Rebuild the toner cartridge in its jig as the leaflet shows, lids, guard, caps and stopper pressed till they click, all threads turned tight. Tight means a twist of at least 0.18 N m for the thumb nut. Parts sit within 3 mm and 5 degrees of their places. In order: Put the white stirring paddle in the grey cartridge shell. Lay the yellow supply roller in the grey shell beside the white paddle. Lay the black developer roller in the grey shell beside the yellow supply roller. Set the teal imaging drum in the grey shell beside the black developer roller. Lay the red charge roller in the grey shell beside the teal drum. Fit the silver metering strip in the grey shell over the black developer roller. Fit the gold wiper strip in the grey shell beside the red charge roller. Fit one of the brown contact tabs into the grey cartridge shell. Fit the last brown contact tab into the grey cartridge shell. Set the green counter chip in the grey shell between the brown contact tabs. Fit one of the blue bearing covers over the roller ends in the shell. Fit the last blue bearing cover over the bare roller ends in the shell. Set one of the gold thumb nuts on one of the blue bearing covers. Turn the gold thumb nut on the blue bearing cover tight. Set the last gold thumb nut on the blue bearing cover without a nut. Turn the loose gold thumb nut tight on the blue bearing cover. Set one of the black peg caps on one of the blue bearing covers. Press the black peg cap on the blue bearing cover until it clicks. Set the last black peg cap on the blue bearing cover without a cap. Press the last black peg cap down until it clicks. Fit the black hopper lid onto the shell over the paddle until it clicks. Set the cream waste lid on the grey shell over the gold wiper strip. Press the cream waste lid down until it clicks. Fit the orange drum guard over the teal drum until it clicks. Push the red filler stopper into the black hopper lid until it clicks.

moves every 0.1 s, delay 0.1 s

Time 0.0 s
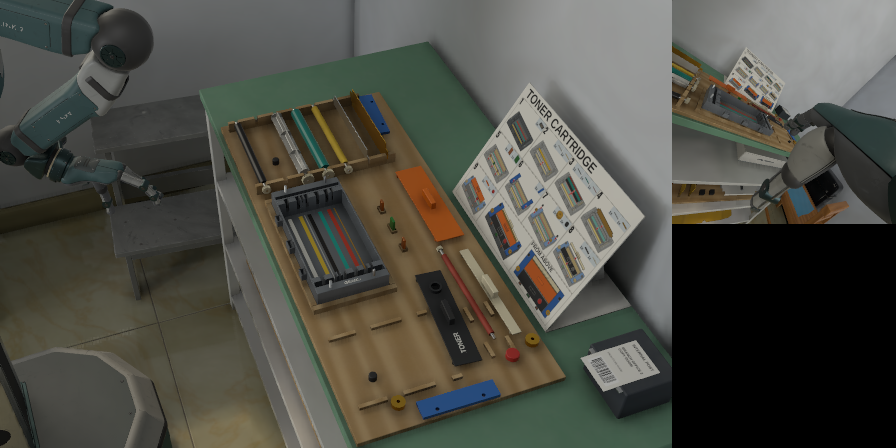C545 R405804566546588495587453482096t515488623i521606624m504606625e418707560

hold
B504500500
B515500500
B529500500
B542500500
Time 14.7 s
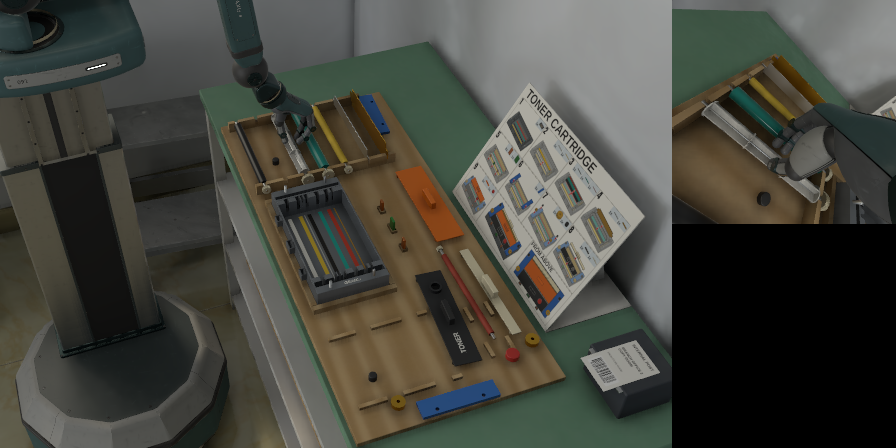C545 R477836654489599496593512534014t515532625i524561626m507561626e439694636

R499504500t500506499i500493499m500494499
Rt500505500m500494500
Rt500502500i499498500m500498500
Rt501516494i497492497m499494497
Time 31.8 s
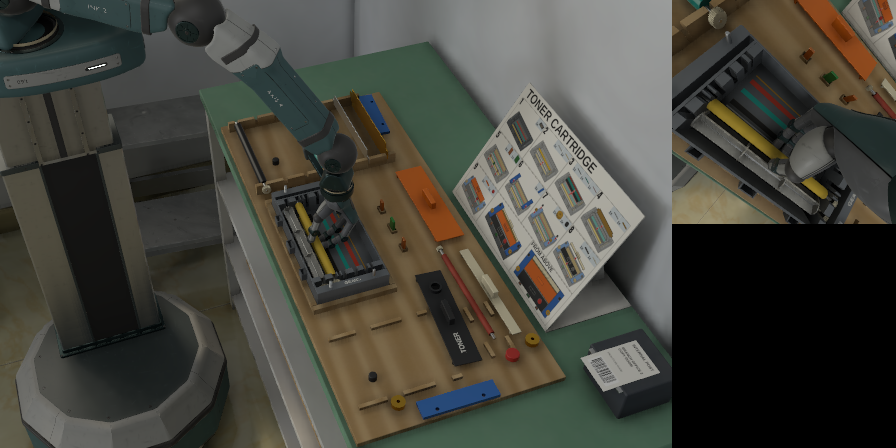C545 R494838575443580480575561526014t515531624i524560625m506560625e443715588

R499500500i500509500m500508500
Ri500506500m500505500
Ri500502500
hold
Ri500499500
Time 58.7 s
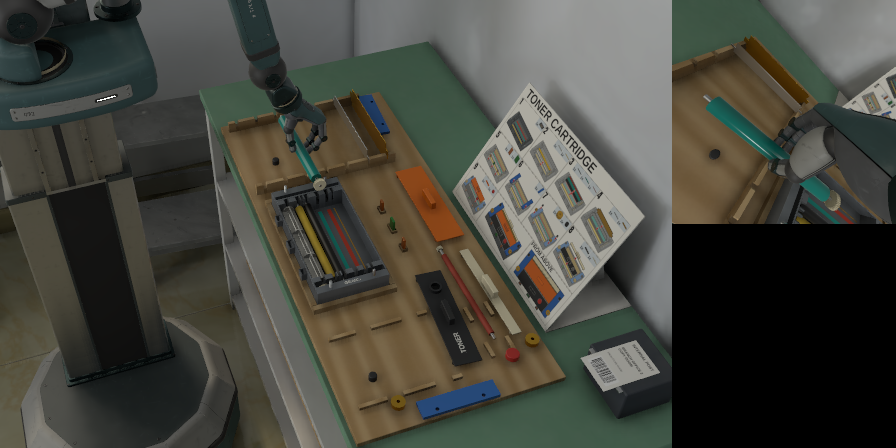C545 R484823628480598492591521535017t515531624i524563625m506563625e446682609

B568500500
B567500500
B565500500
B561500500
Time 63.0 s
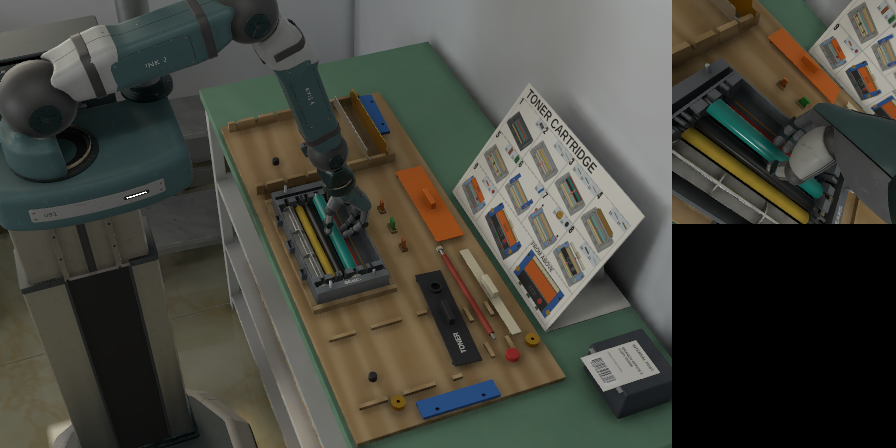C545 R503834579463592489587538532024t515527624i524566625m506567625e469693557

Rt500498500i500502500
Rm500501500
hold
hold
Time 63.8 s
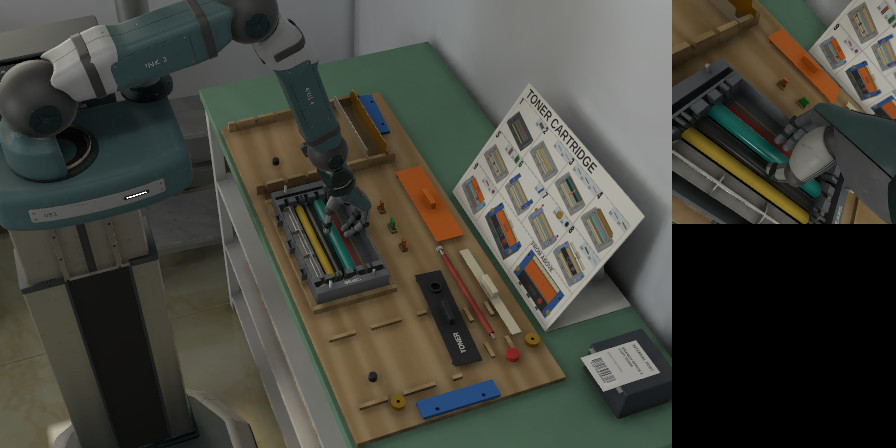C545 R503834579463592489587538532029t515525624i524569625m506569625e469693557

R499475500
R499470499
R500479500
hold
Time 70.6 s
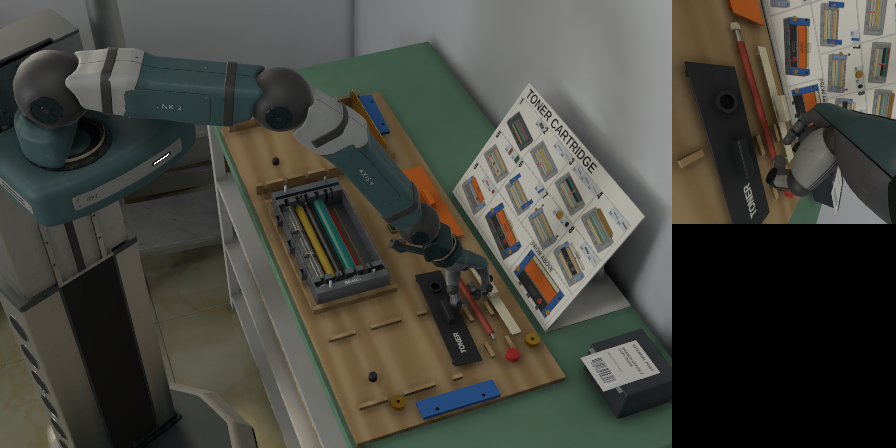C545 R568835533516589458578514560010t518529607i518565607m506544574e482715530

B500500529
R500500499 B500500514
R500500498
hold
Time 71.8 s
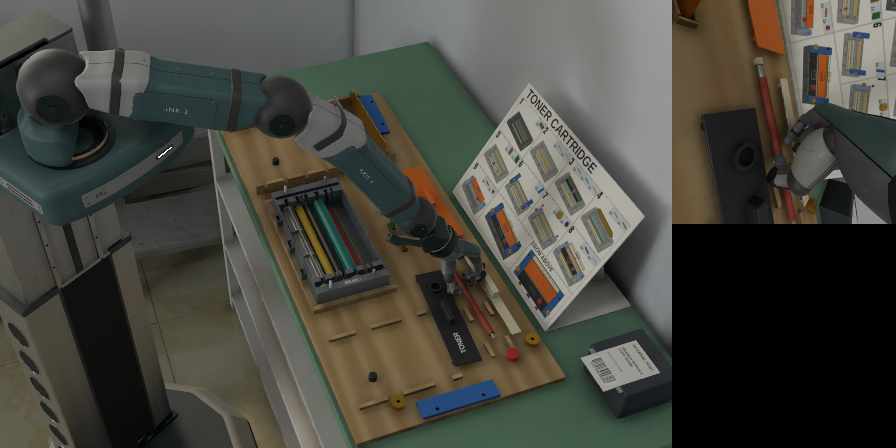C545 R568845545519589459574514565007t518531607i518563608m506544574e481725539

R500504501i501495500
R499502501500500500500t500501500i500501500
Rt500499499i500499499
Rt500502497i500497498m500500498
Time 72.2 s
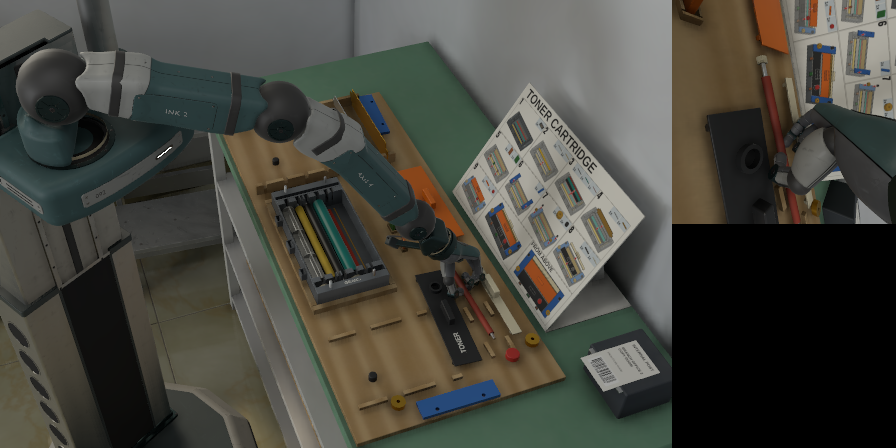C545 R567846545519589459574514565003t518533607i518560608m506544574e480727539

Rt500505496i501493497m500500497
Rm500500497
Rt500506498i501493498m500500497
Rt501507498m500500497
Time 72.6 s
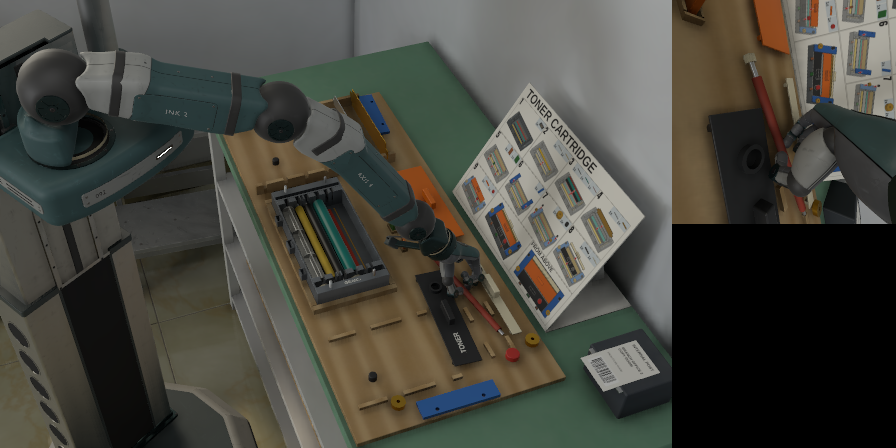C545 R567846545519589459574514565002t518534605i519558606m506544571e480728539

Rt501506498m500500497
Rt500504499i500497499m500500497
Rt500503498i500498499m500500497
Rm500500497
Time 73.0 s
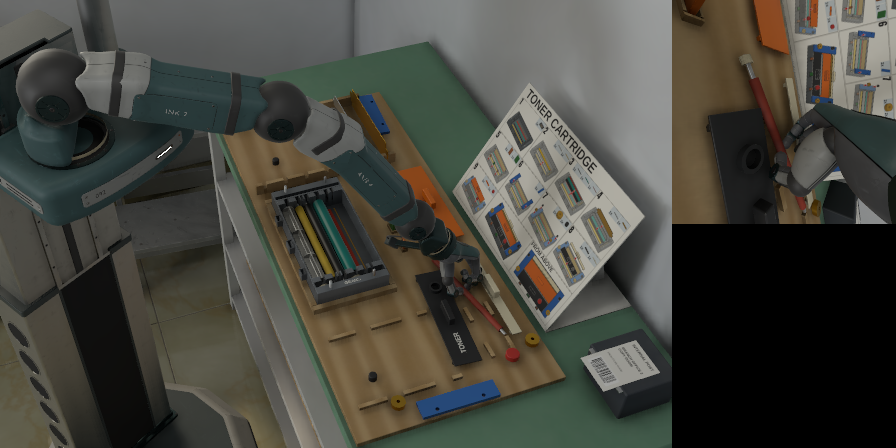C545 R567846545519589459574514565001t518534606i519557607m506544567e480727539

R500500500m500501498
R500495500
R500489501
R495484506500499500500
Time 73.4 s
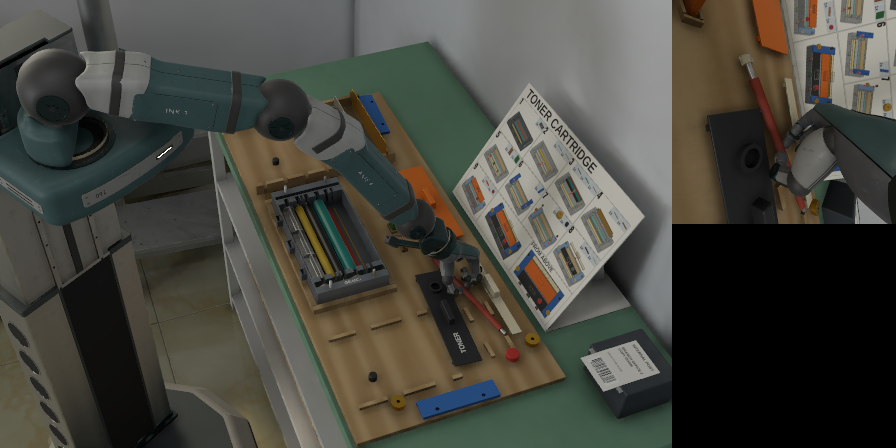C545 R567845545519589459574514565001t518534606i518557607m506544565e481727539

R489481514501498500500
R481479524501497500500t500503499i500496499
R474479532501496500500t500503499i500497499m500500499
R471479535501495500500t500502502i500498502m500499510
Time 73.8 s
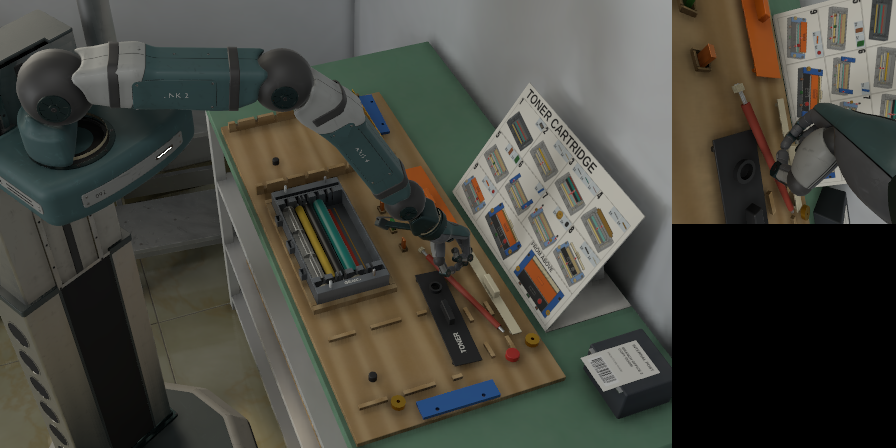C545 R561837553521590461572513568000t518537604i519554606m506545564e482714542

R480486523t500502502i500497502
Rt500502502
R500500501500500501500t499504501
Rt499502500i500499499
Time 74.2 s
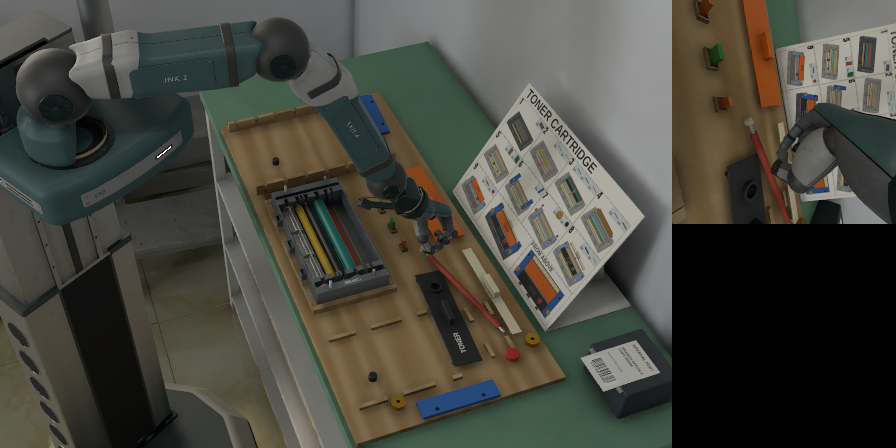C545 R555832561523590463569512571000t518539606i519552608m506543574e481704548

Rt500502499i501496498m500500499
Ri501496498m500500498
Rt500500499i500499499
Rt500494501i499507500m499500500
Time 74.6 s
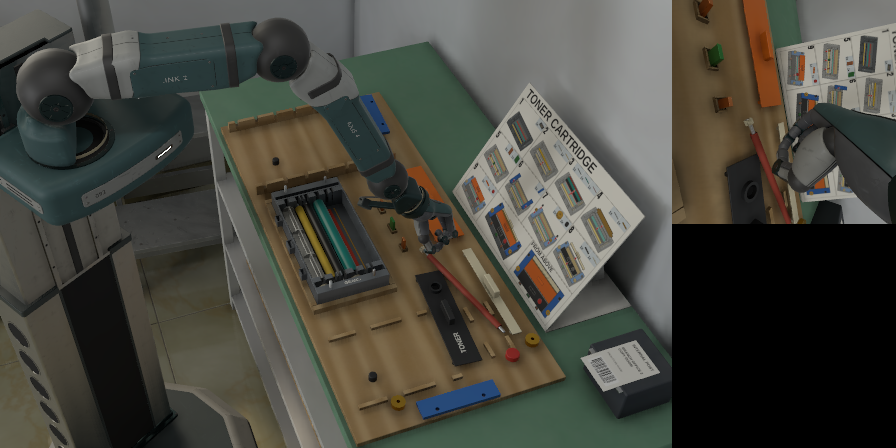C545 R555832561522590463569513571000t517540607i519551608m507543573e481704548

Rt500489500i498514500m500500502
Rt500488501i498513500
hold
Rt500497500
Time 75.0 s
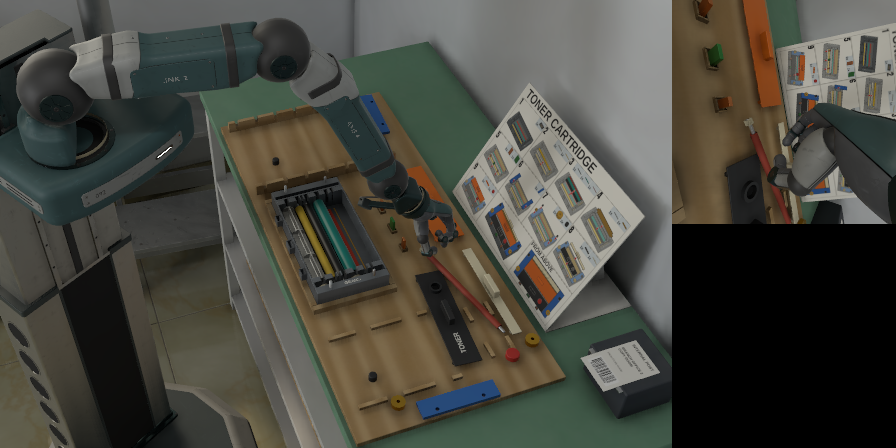C545 R555832561522590463569513571010t517529607i517565608m506543574e481704548

Rt500499499
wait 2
R500496499
R500492499
R499489500
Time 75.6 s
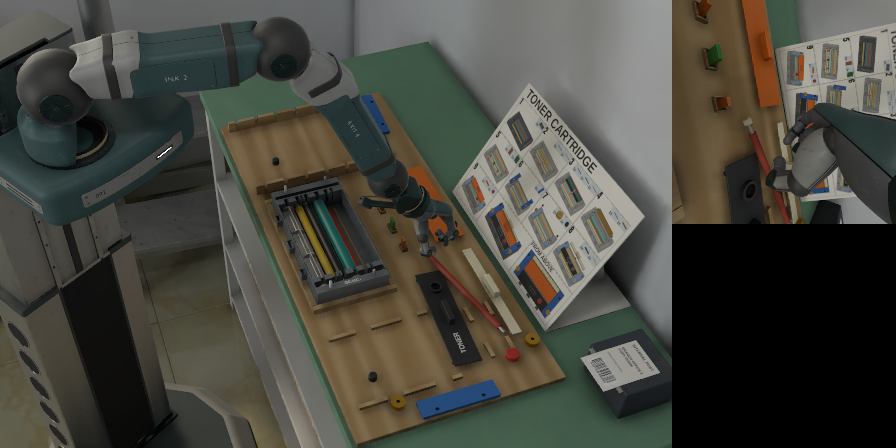C545 R555831561522590462569513571012t517527606i517566608m507543574e481704548

R499486500
R500479500
R500476500
R500483500
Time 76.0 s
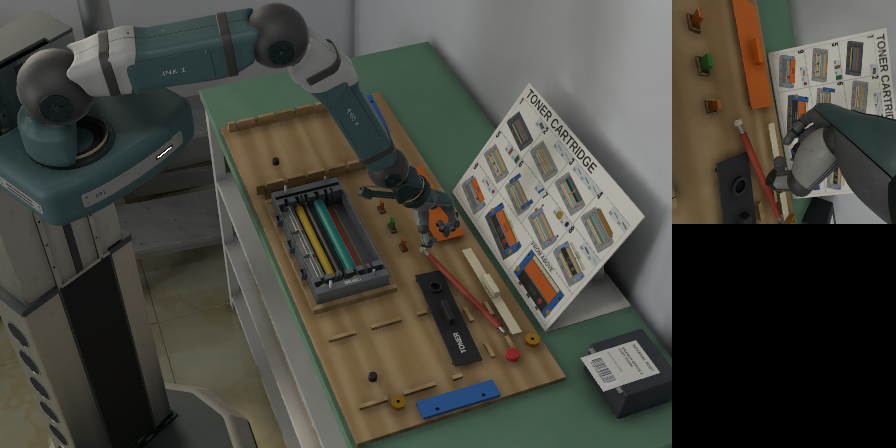C545 R555825561522590463569512571012t517527606i517566608m507543574e480698548

hold
hold
hold
R503489495501502501500i500501500
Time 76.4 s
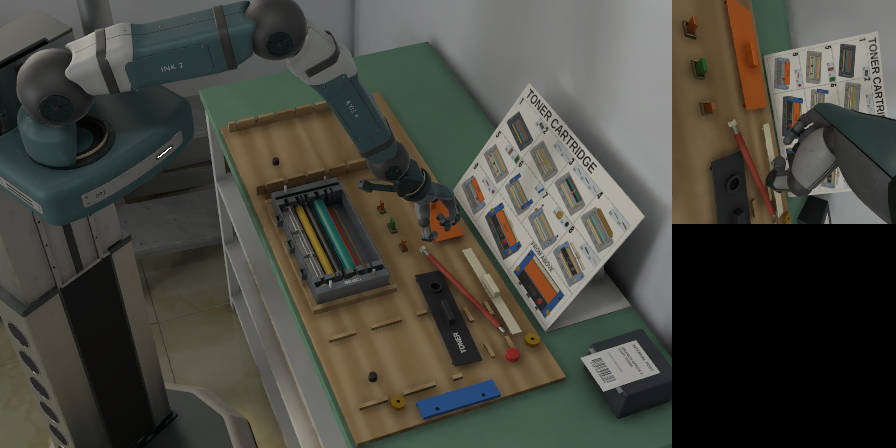C545 R555821561522590463569513571012t517527606i517566608m507543574e480694547

R507477490501504501500
R511466486502506502500
R513460483502507503500
R514456482503508503500
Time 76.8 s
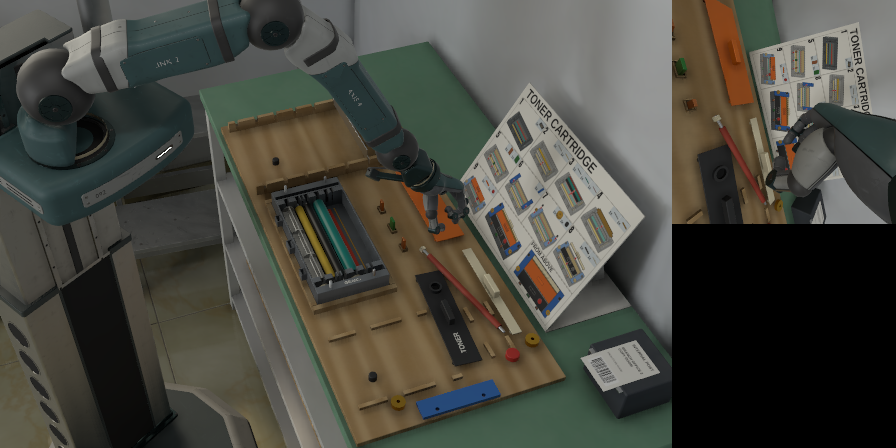C545 R557812557519591463573512568013t517527606i517567608m507543574e479688545

R514457482503508503500
R513459482502508503500
R512463483502507503500
R510471487502505502500
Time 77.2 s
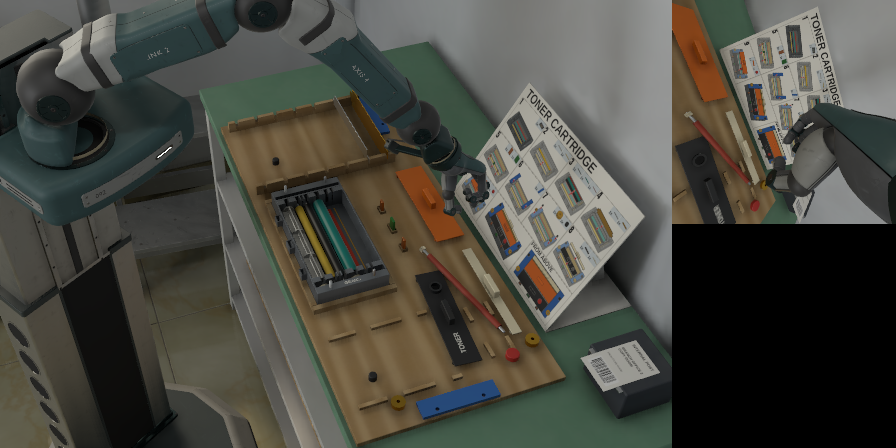C545 R563792549510593465580513558013t517527606i517567608m507543574e476677540

R507480491501503501500
R503490495
R501496498500501500500
R500500499
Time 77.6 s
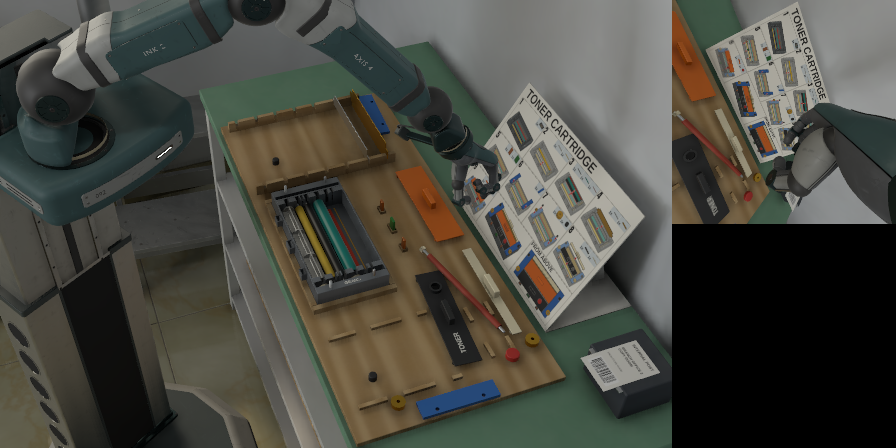C545 R566785546507594466582514555013t517527606i517567608m507543574e474673538

hold
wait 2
R500501500
R500505500e500505500
R500510500e500511500
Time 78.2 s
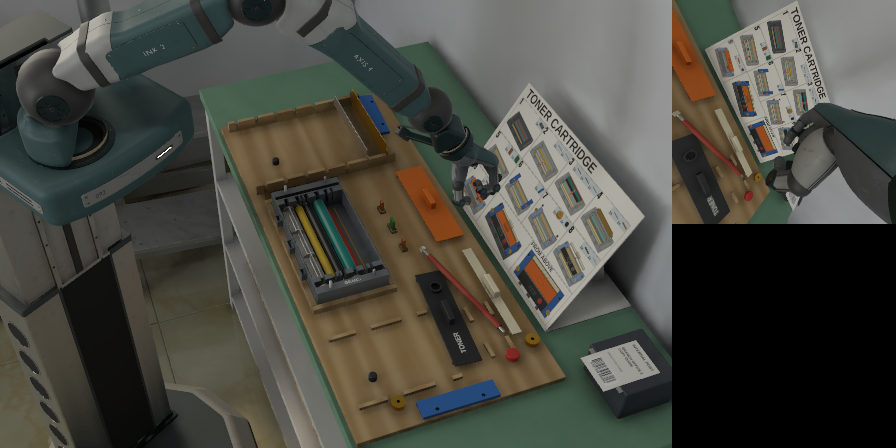C545 R566785546507594466583514555013t517527606i517567608m507543574e475673538

R499516500e499516500
R500520500e500520500
R500525500e501523500
R500526499e502524500
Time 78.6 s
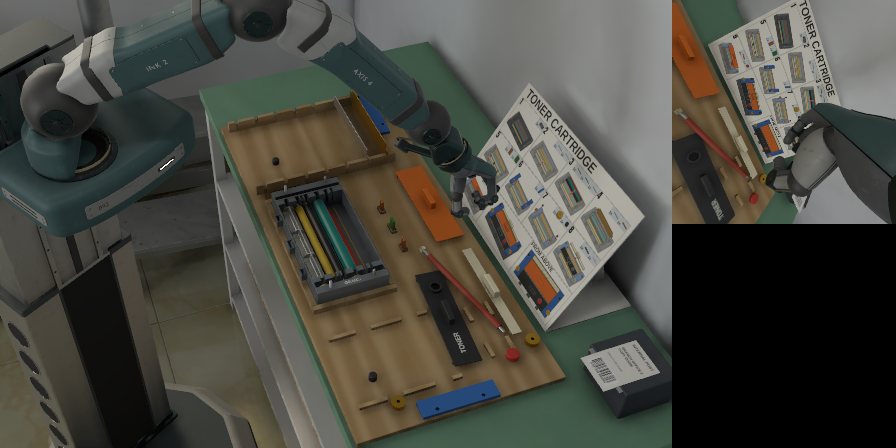C545 R566792546507594466583514555013t517527606i517567608m507543574e475679538

R500522500e501522500
R500520500e500520500
R499518500e500519500
R500519500e500520500
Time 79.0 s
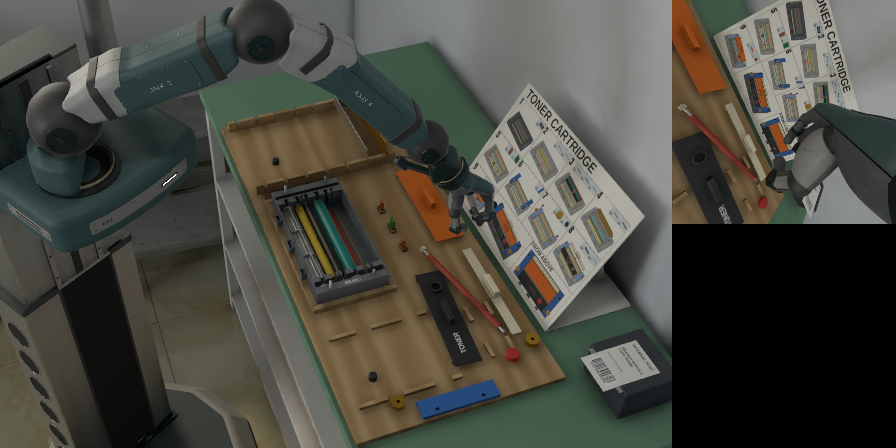C545 R566803546507594466583514555013t517527606i517567608m507543574e475689538

R500521500e500521500
R500520500e500520500
R500518500e500519500
R500519500e500520500
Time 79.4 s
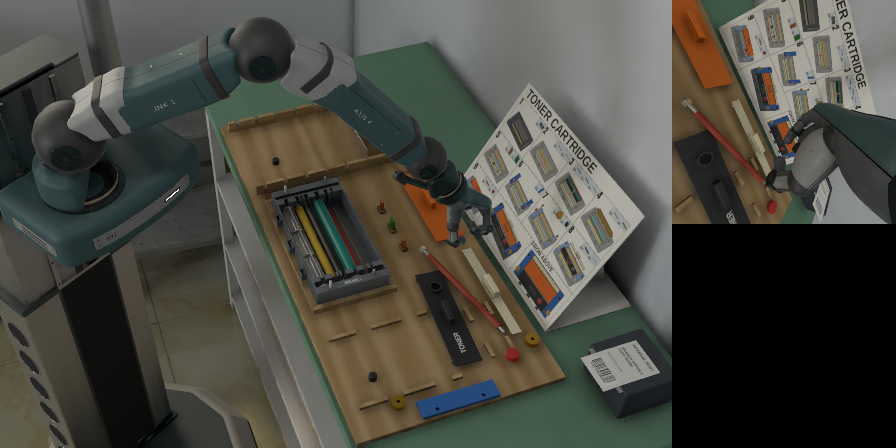C545 R566811546507594466583514555013t517527606i517567608m507543574e475698538

R499521500e500521500
R499521500e500521500
R500519500e500520500
R500520499e500521500
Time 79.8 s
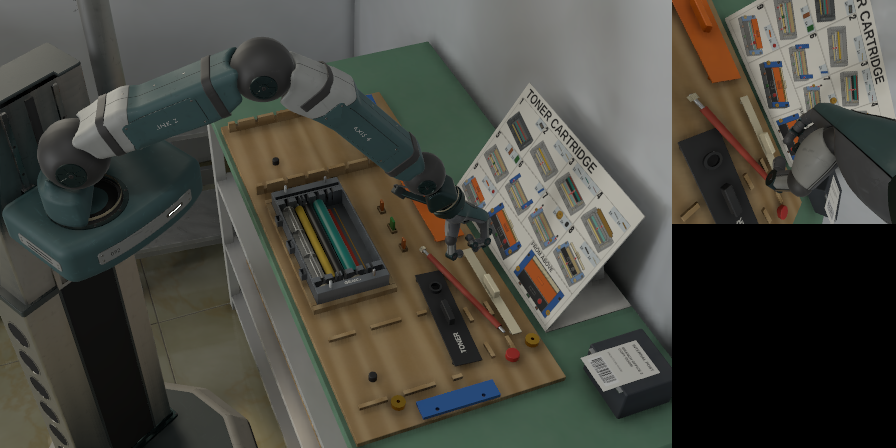C545 R566821546507594466583514555013t517527606i517567608m507543574e475707538

R500521499e500522500
R500522500e500522500
R500520500e500521500
R500518500e499519500
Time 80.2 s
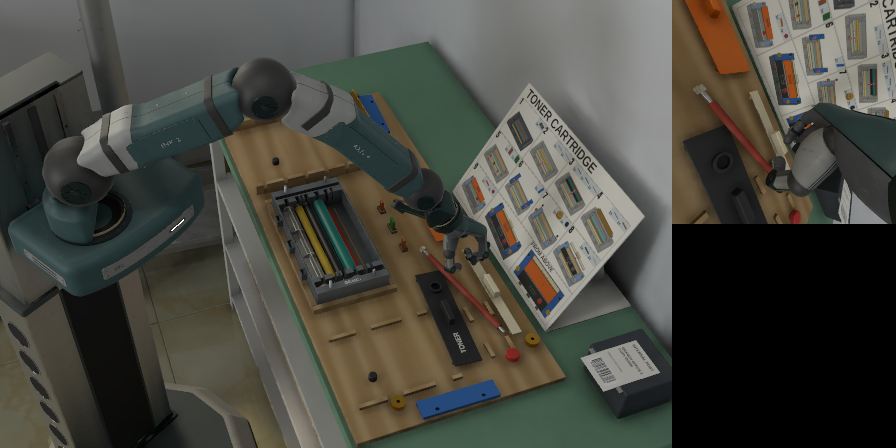C545 R566830546507594466583514555013t517527606i517567608m507543574e475716538

R500514500e498516500
R500508500e499510500
hold
hold
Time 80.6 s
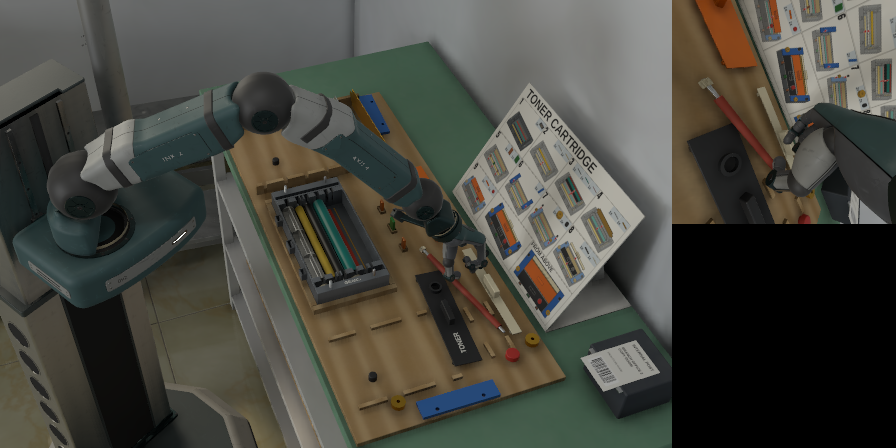C545 R566835546507594466583514555013t517527606i517567608m507543574e474722538

hold
hold
hold
R499514500
R499526501500500501500
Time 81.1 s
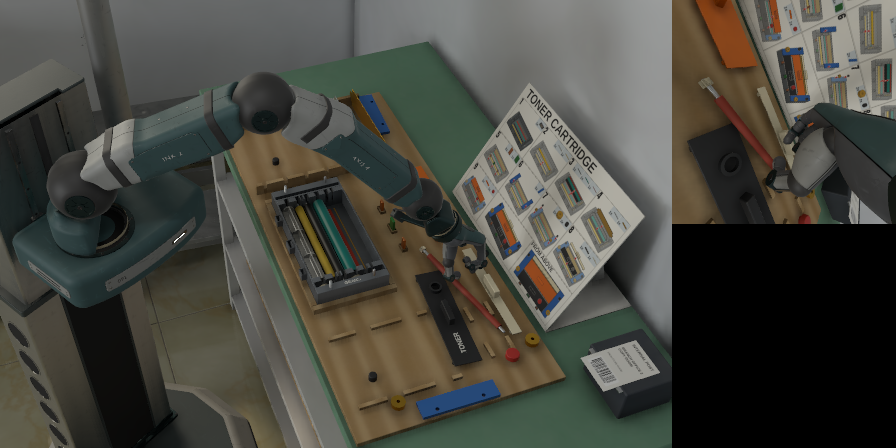C545 R566835546507594466583514555013t517527606i517567608m507543574e474723538

R500525501
R500518500t500505500i500495500
R499512500
R499508500i501494500
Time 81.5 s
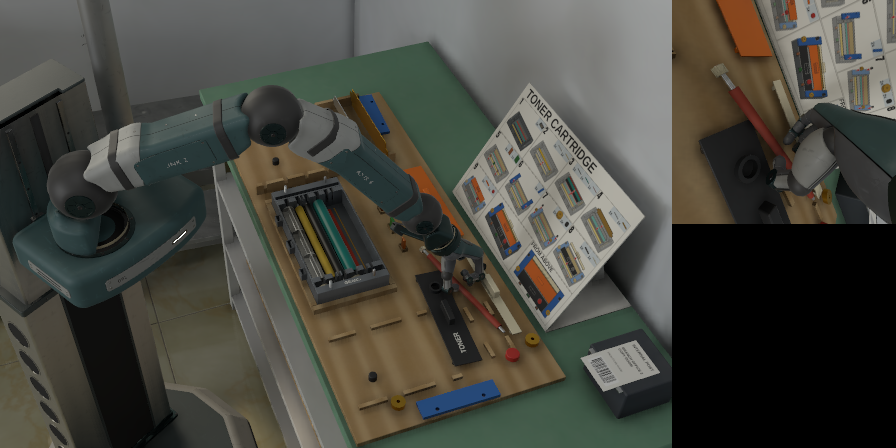C545 R566844546506594466582515555011t517528606i517566608m507543574e477729538

Ri501494500
R500502500i501495500
Rt500502500i500495500
Rt500503500i500495500
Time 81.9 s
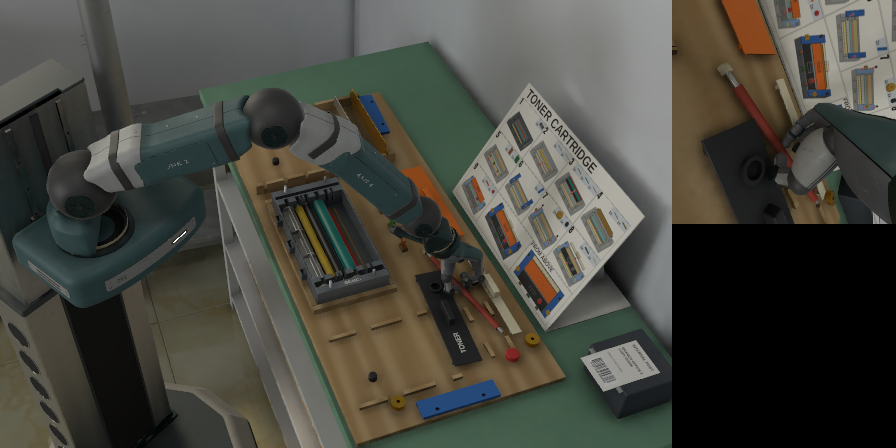C545 R566846546506594466583514555003t517532606i519558608m507543574e478731538

Rt500504500i500495500
Rt500501499i500499499
Rt501504497i501496497m500500497
Rt501507495i501493495
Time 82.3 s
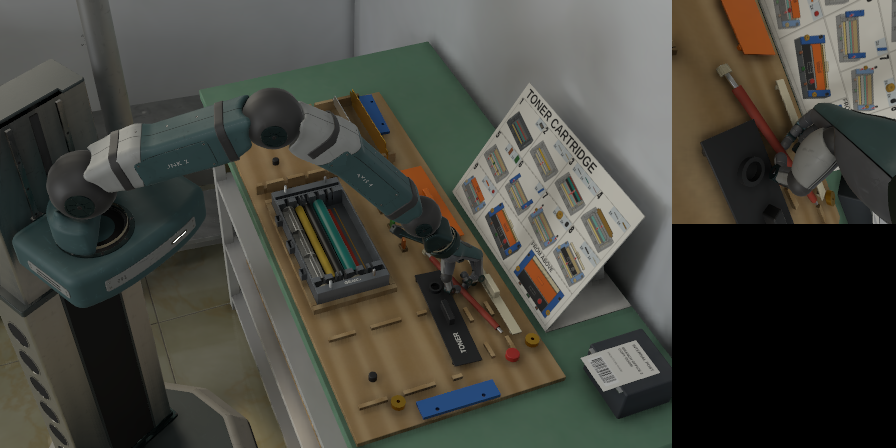C545 R566846547506594466583514555001t517533607i518556608m507543574e478731538

Rm500500497
Rt501508496i502492496m500500497
Rm500500497
Rm500500497
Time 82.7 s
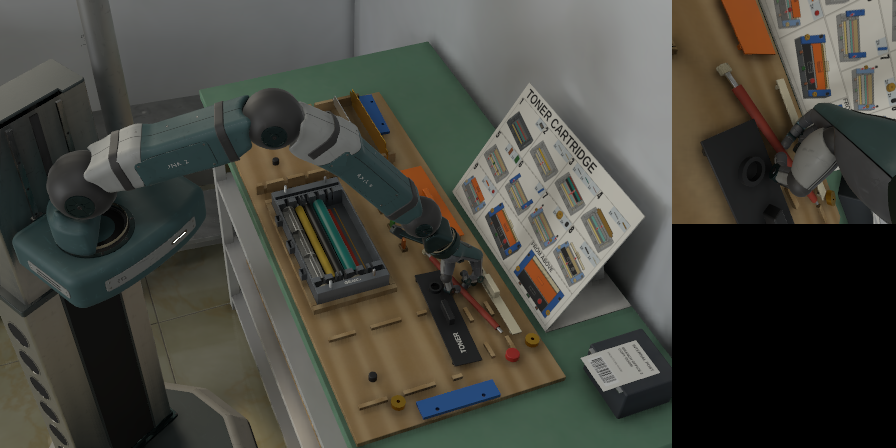C545 R566846547506594466583514555001t517534606i519556608m507544571e478731538

R499500500m500500497
R499495500
R500488499m500500497
R500478499t500506497i500494497m500500497
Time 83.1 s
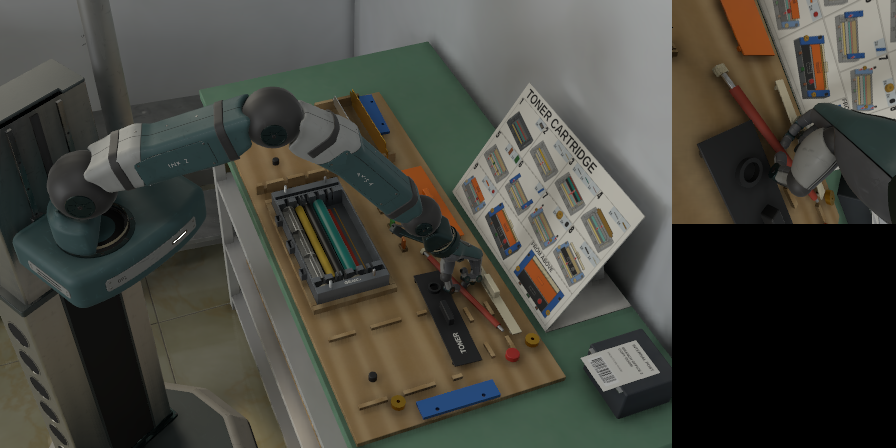C545 R566846547506594466582514555001t518534607i520556608m507544567e477730538

R499469500501501500500t500503498i499496498
R499458502503504502500m500501498
R497453504505509505500t501504497i501495497
R494462507509516509500t500505497i501494497
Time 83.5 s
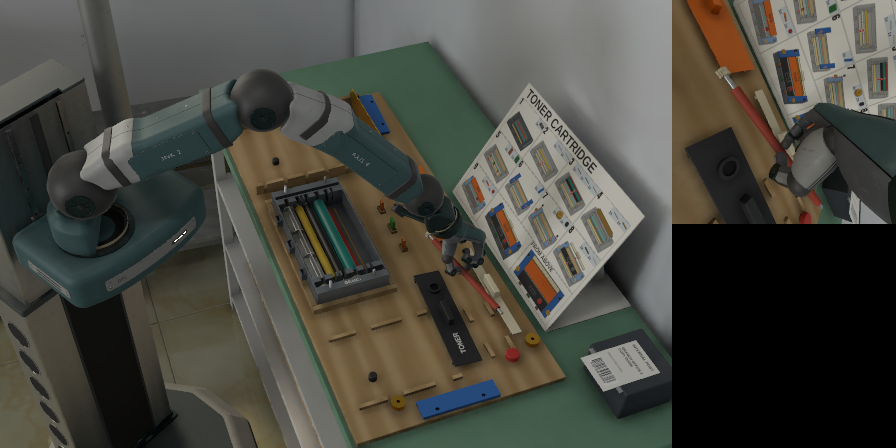C545 R565830547503595469585514551001t518534607i518556608m507544563e474721538

R491477510512523512500t500506497
R490490512512526513500t500507497i501493496
R490496512511527513500t501508496i502492495
R489500512510528513500
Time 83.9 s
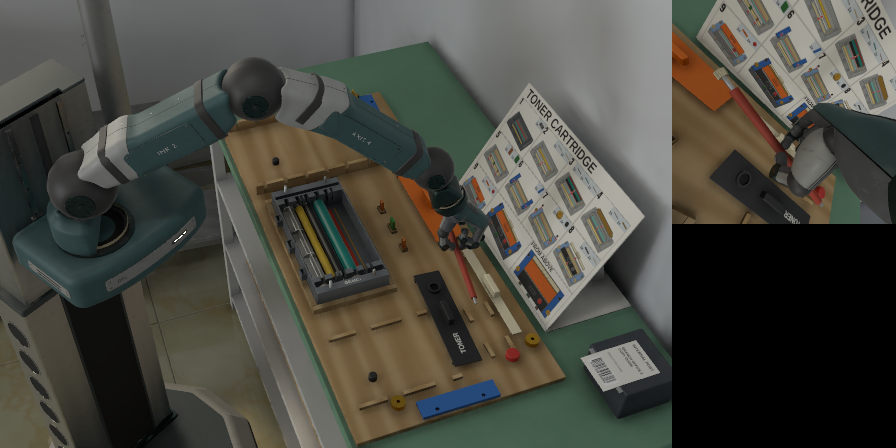C545 R560822552479597488594523524001t517534607i518556608m507545563e471716539

R489500512509528513500
R489501512508528513500
R488501512506529512500
R487501513505529512500
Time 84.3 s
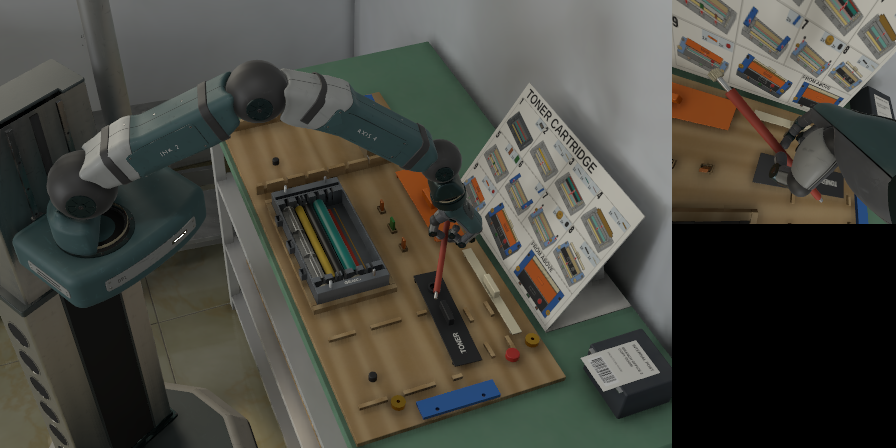C545 R555822558461591513591540488001t518534607i520556608m507545563e472718540

R487501513504529513500
R487501513502530513500
R486501513501530512500
R486500513499530512500
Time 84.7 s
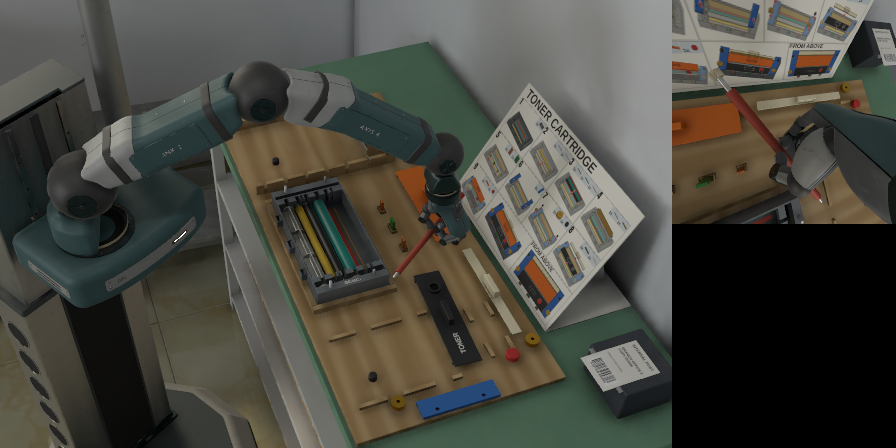C545 R549822565456582536568557454001t518534607i520556608m507545563e473721542

R486500513497529512500
R485501514496529512500
R485500514494529511500
R484500515492529511500
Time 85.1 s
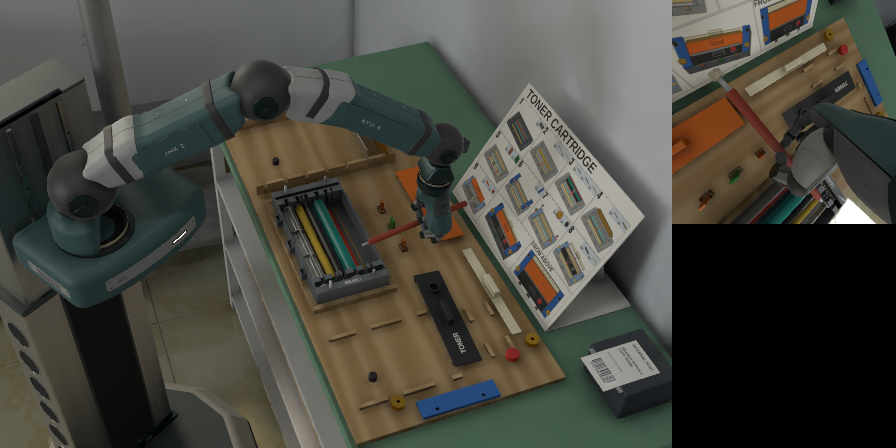C545 R544822571461578550536562431001t518534607i520556608m507545563e473722546

R485500516491529511500
R485499516489528510500
R484499516487528510500
R484499517485527509500
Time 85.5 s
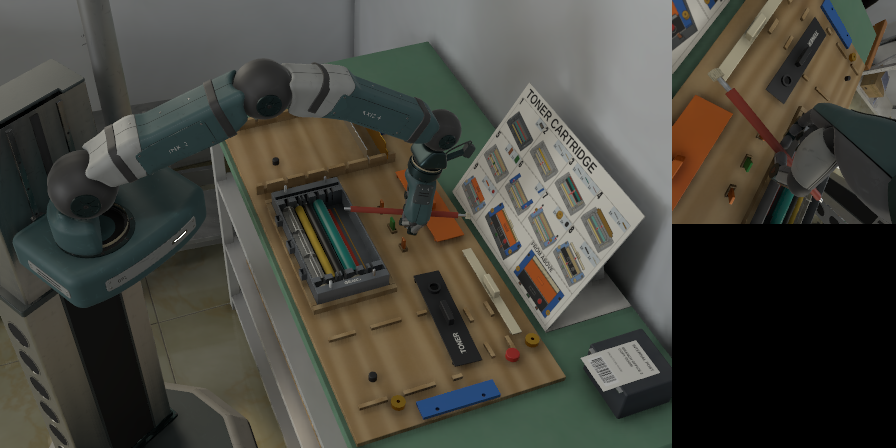C545 R537822578473580553488552415001t518534607i520556608m507545563e473725551

R484499517484526508500
R484500518482525507500
R485502517481524507500
R489507513485518505500
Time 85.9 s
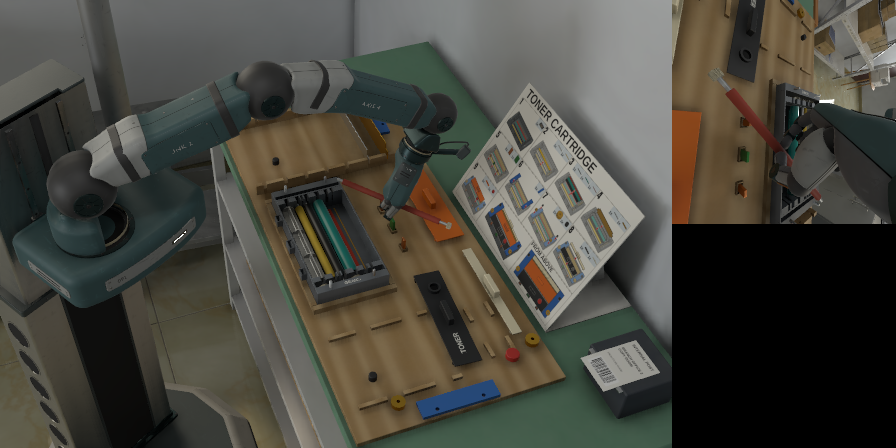C545 R531822585481589543454531417001t518534607i520556608m507545563e473732558

R493512508490511503500
R497509503495505501500
hold
hold
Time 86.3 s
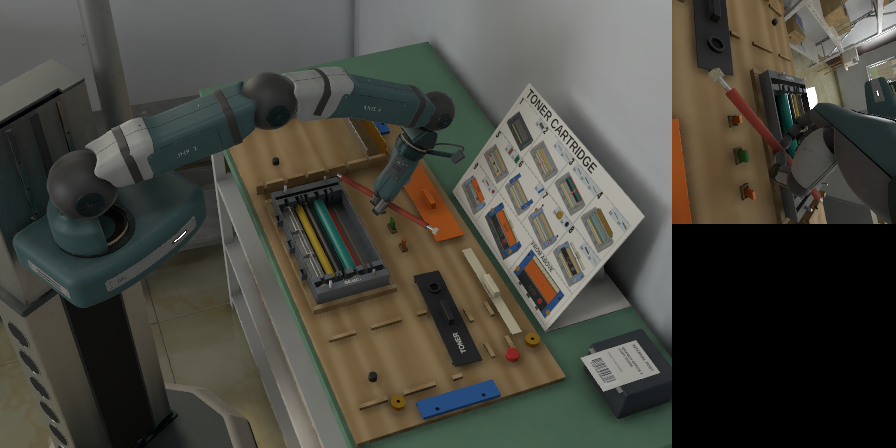C545 R527826589484594530438514423001t518534607i520556608m507545563e474741563

hold
hold
B500500499
B500500492
B500500480
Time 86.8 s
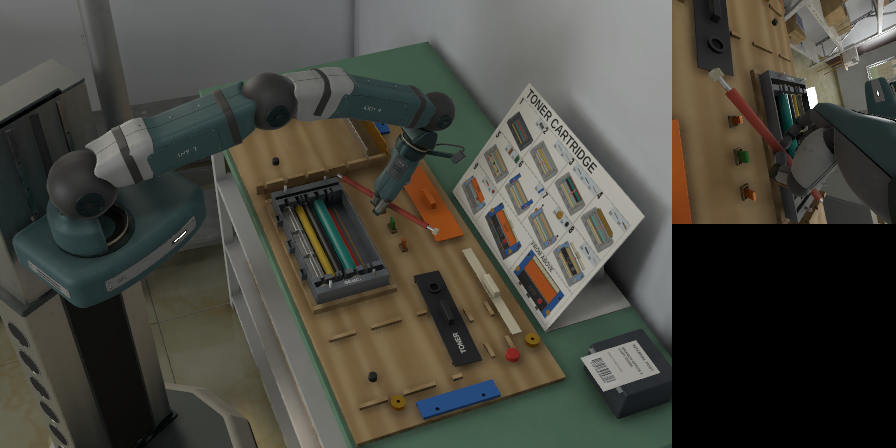C545 R527826589484594530438514423001t518534607i520556608m507545563e474741563

R500499498 B500500465
B500500451
R501500497 B500500440
B500500433
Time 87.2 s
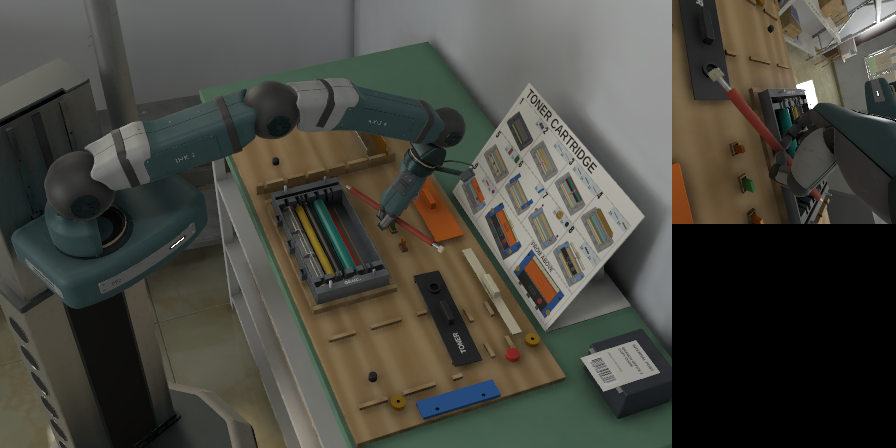C545 R531826575487594532431514429001t518534607i520556608m507545563e476740555

R500500499500500500500 B500500428
B500500427
B500500429
B500500433
